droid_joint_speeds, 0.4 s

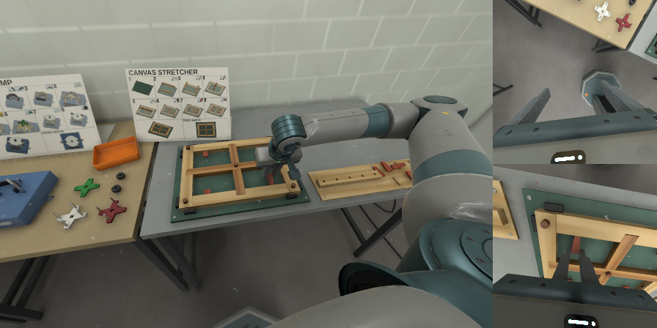R joints 77 61 -88 135 59 -88 -90, 511 -304 39, 33 -9 -94, 26 97 0, 21. L joints 119 83 -80 130 -60 115 -109, 340 433 302, 0 -1 -100, 28 -96 0, 128. Torso joints 697. Base. Head -25 46. Camera 127 -33 565, 63 -29 -72, -42 -91 0

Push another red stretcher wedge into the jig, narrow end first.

[0.02, -0.02, 0.01, -0.05, 0.12, -0.02, -0.05, 0.86, 0.00, 0.00, 0.00, 0.00, 0.00, 0.00, 0.00, 0.00, 0.000, 0.000, 0.000, 0.000, 0.00, 0.00]
